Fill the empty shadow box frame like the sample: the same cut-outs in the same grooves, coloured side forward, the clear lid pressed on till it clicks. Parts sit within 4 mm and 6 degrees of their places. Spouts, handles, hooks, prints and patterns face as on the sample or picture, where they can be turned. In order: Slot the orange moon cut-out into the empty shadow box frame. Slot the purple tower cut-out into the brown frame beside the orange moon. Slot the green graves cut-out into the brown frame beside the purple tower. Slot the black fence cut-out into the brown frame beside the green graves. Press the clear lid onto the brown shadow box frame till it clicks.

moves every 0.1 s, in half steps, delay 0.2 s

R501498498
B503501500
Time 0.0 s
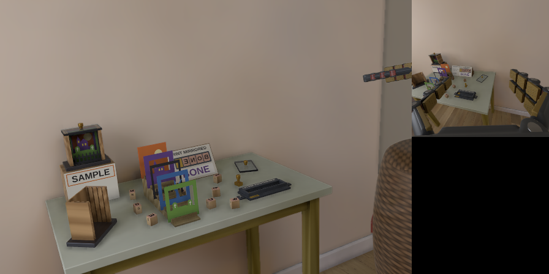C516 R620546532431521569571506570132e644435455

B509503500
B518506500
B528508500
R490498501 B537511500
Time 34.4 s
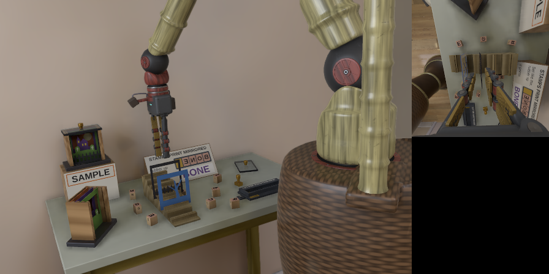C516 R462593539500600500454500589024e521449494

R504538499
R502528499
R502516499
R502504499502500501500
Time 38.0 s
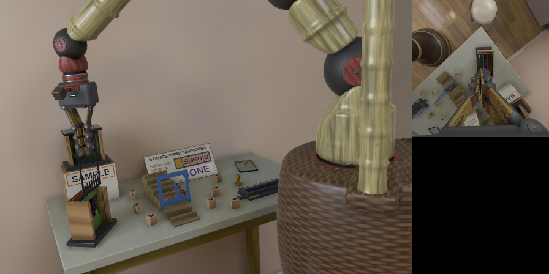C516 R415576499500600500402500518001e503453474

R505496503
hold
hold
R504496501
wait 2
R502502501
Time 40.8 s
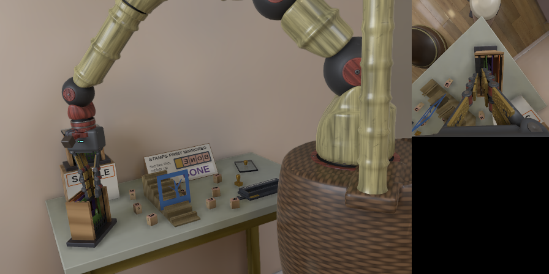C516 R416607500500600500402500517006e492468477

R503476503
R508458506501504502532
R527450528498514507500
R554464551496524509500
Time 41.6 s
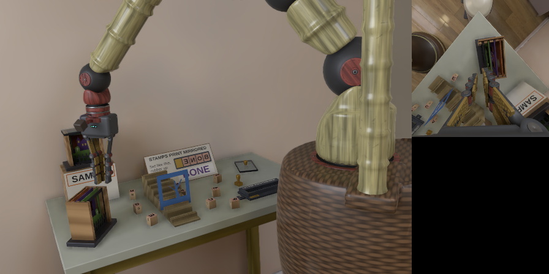C516 R426599511493600498406494535020e504457484

R582510580496536514500
R582508580496538514500
R580508583495538512500
R582510582495538512500
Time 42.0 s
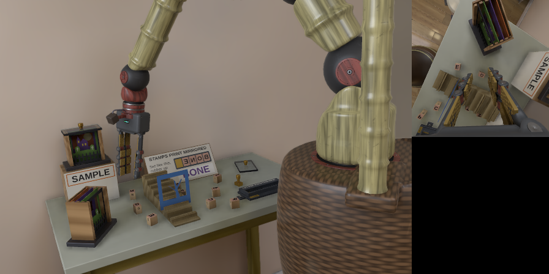C516 R442601527482598496419487558038e515454493

R580510583496536514500
R582512580496536514500
R582510582496538514500
R580508583496538514500
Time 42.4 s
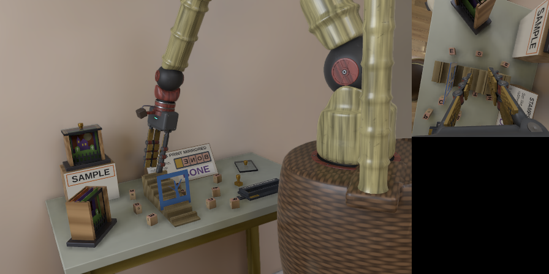C516 R458604544472596498439483577038e526454503

R582510580494538514500e546514549
R581510578494538514500e545514547
R581512578495538512500
R581512578495536512500
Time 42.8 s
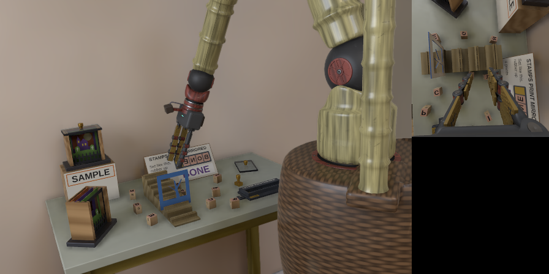C516 R474606560462593503463482591038e537456512

R579508579496536514500
R581508578496538514500
R581510576496538514500
R579510579495538512500
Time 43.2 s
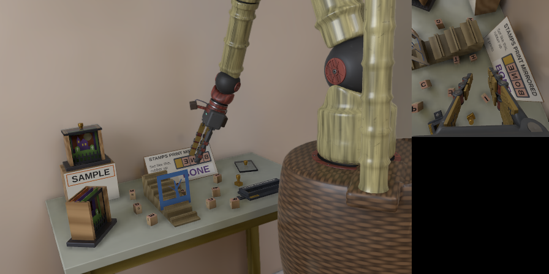C516 R490609577455589509490484598038e548461519

R579510579495538512500
R579510579496538514500
R581510578496538514500
R581508578496538514500
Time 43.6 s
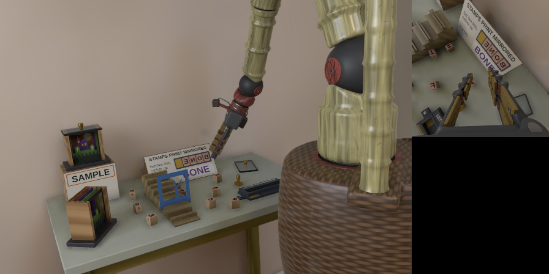C516 R506612594451585518517489598038e558466527

R580506581498538513500
R579510577497538511500
R570514567497532511500
R555516553496526509500
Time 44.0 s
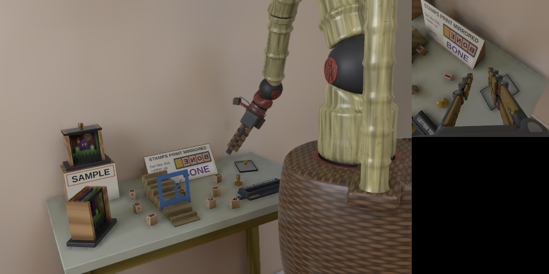C516 R522615610448581529543496590038e568473533

R531522528499516504500
R510524507
R499518496
hold
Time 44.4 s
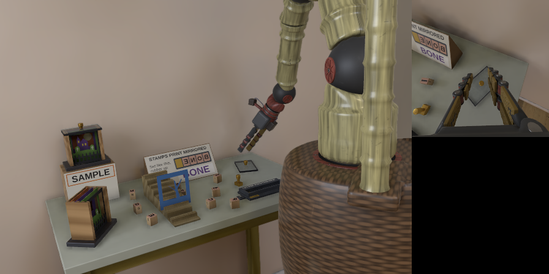C516 R532619620449579534557501583038e572478537

R499496498500500500500
hold
hold
hold
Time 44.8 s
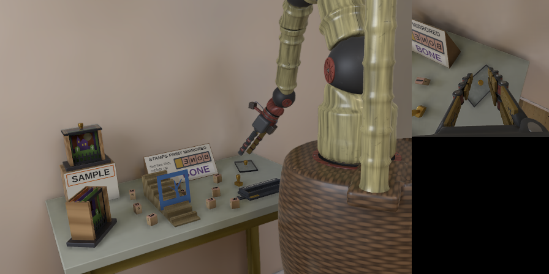C516 R531621620449579535557500582038e572479538

hold
hold
R498496494
R498496492
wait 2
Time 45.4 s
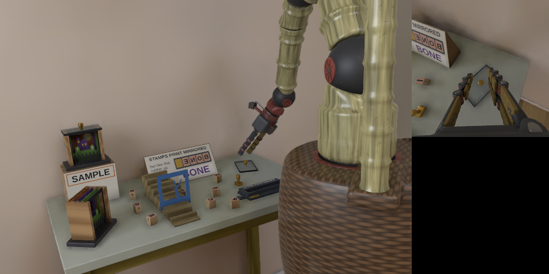C516 R531621620449579535557500582038e572479537

hold
R501510498
R504522499
R506532498
R504530501502500499462
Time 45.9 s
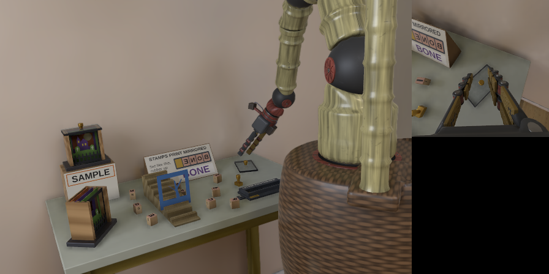C516 R531624619449579534557500582038e572481538

R501526498
R501520498
R501510498
hold
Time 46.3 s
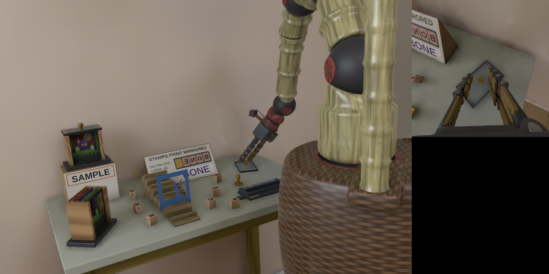C516 R531629620449579535556500583038e572485540

hold
hold
hold
hold
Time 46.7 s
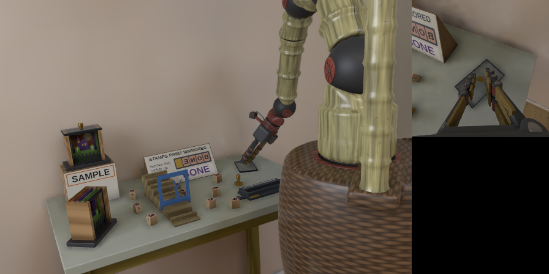C516 R532631620449579535557500583016e572487540

hold
R499476498
R499452496
R499418496
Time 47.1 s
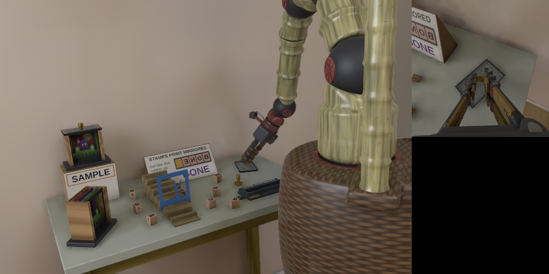C516 R532630620449579535557500582015e572486540

R498398492
R490384488
R479386477498502501500
R462396461
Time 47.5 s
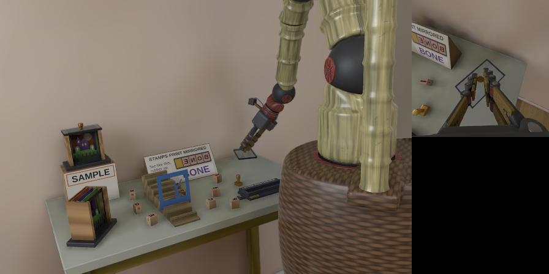C516 R531611619450579536557499582014e572471533

R447410447500504500500
R432432432499504498500
R423454422498504499500
R420474417498504501500
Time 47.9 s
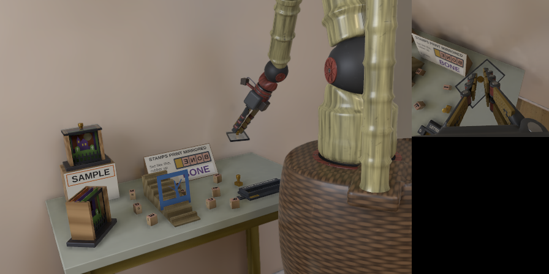C516 R521594609451579537559499580014e567456520

R418488418498504501500
R417494416498504501500
R417496416498506499500
R418496413499506498500
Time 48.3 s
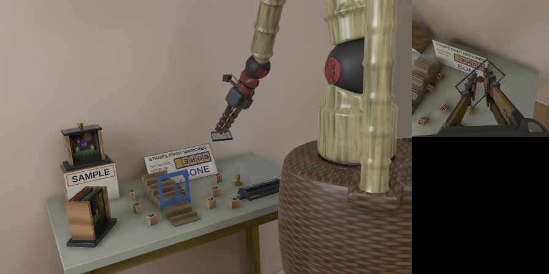C516 R504591593453580538562500578014e558451508

R416496414499504498500
R416496414498504501500
R417498416498506501500
R417498416498506501500
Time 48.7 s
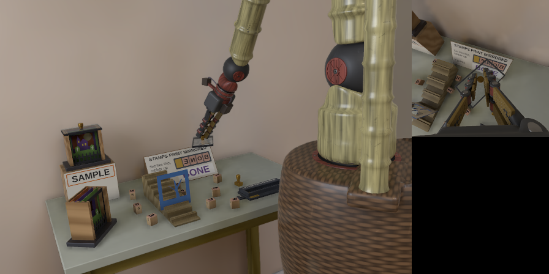C516 R487591576456581539565499576014e552452495

R417498416498504499500
R417496416498504499500
R417498416498504501500
R417498416500506500500
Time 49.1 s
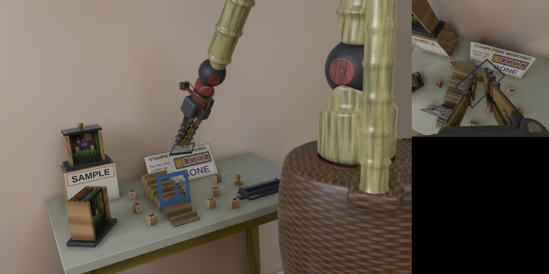C516 R472591562458582540568499573014e548454486

R419498415500506500500
R419496415498504501500
R418498418498504501500
R418498420498504499500
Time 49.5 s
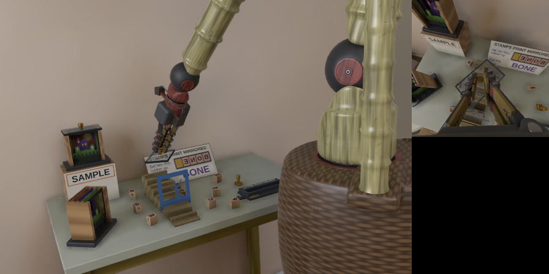C516 R455591545461582542571498570014e545460475

R418498418498504499500
R420498417498504501500
R420498417498506501500
R420496419498506501500
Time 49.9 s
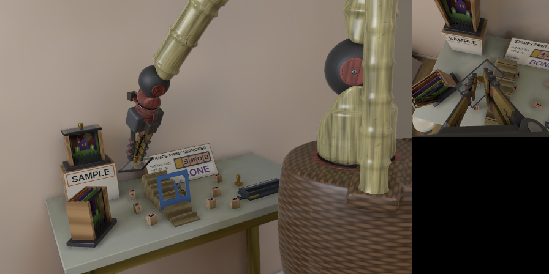C516 R436591526464583543574498567014e535464468

R418496420498504501500
R421496421498504501500
R424498424498504499500
R440506438498504501500
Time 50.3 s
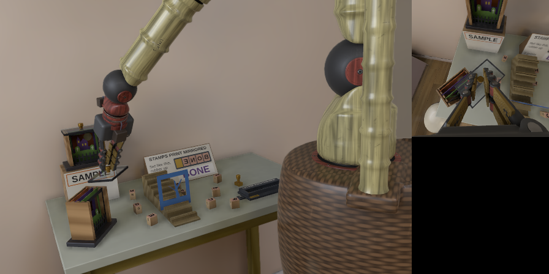C516 R419591510466583544577498564014e523468462

R460514457
R484518480
R499514496
R505508503
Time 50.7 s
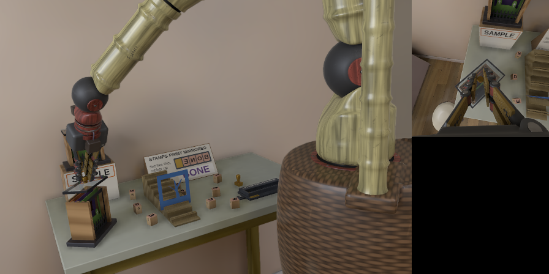C516 R409594500467583544578498562014e515472459

R505502503500500500500
R502498499
hold
hold
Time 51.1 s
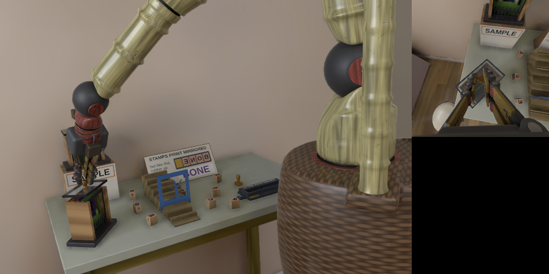C516 R409596500467584544578498562014e515473459

hold
hold
R506496505
R506496507
hold
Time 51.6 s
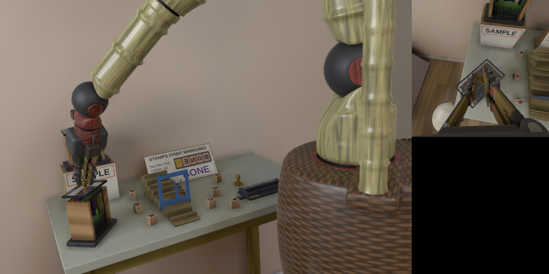C516 R410596500467584544578498562014e515473459

hold
hold
R500500500
R498506501498498501500
R501510502
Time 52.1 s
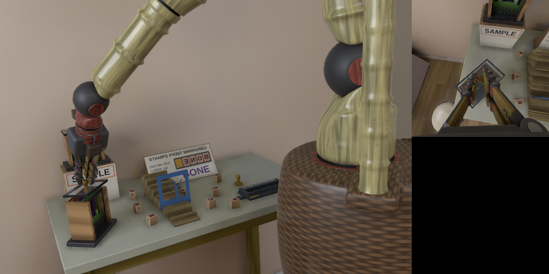C516 R410596501467584544578498562014e515473459

R502508501
R504504501
R506500498
R505498496
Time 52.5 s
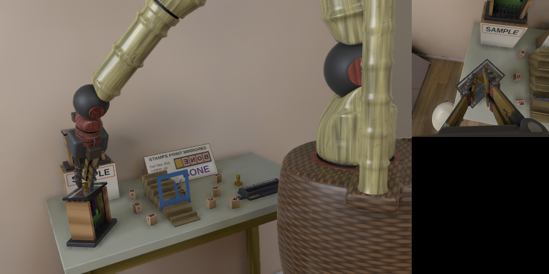C516 R409599501467584543578499563014e514475460

R507496496
R505496496502500501500
R506498498504500505500
R506502498507500508500
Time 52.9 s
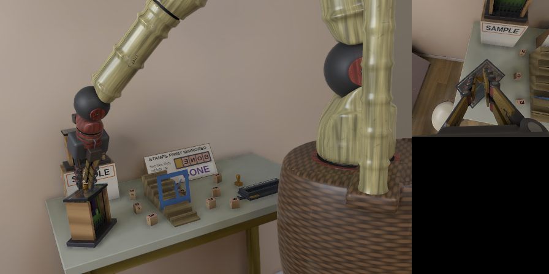C516 R410599500467584543578499563014e515475459

R508504498510500512500
R506506498
R502506501
R501504504
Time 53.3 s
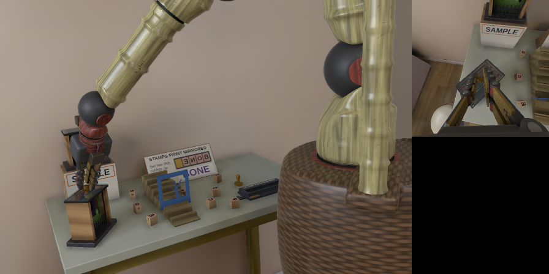C516 R410600500462579547578500563014e518478457

R502504501
hold
hold
R503514503
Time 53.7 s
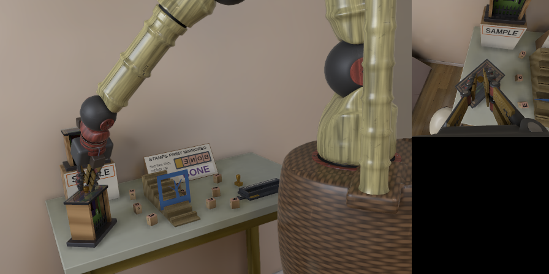C516 R410601500461579548578500563014e517479457

R505522503
R505530503
R503536503
R503538503
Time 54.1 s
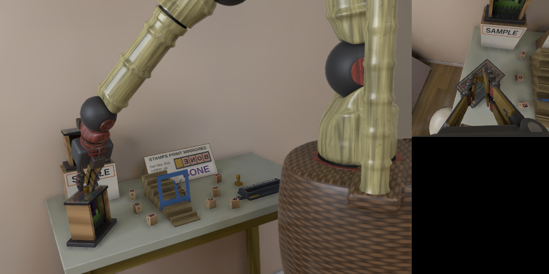C516 R410601499461579548578500563014e516480458

hold
hold
R503528503498500501500
R503516503
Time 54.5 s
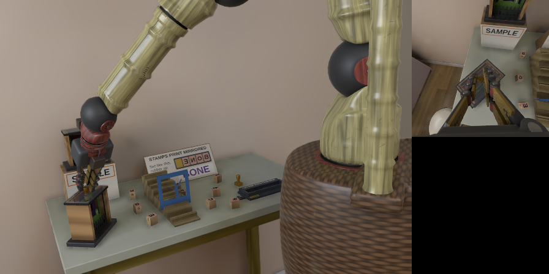C516 R410601499461578549578500563014e516480457

R503508503
R503500503500500500500
R503496503
R505492503
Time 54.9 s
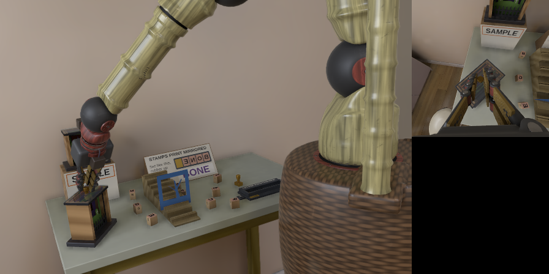C516 R410601499461578549578500563014e517480457

hold
hold
R504494501500500500538
R504496501
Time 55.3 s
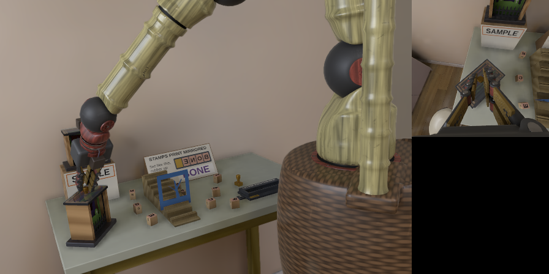C516 R410601500461578549578500563014e518479457

hold
hold
hold
hold
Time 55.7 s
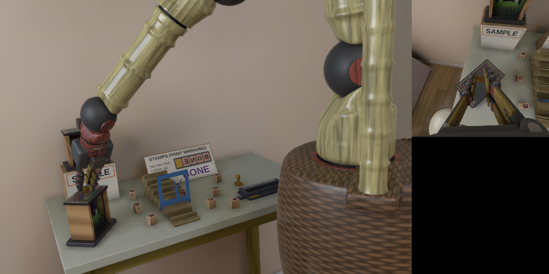C516 R410601500461578549578500563023e518479457

hold
hold
hold
hold
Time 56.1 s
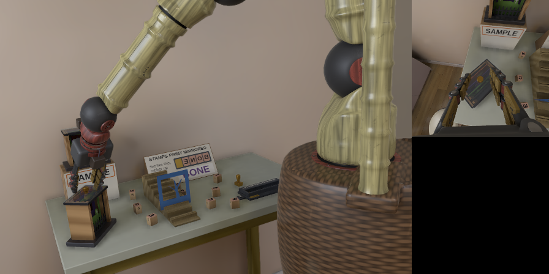C516 R410601500461578549578499563053e517479457

R506478498500500500540
R509460495500500500540
R511438488500500500540
R516430483498500501540
R520418475498500501540
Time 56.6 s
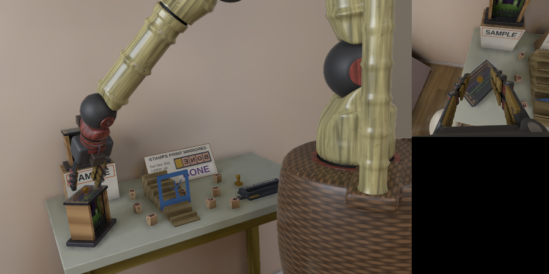C516 R411596499461578549578499563055e520474457

R528412469500500500540
R530408466500500500540
R530414466499500498540
R522432475499500498540
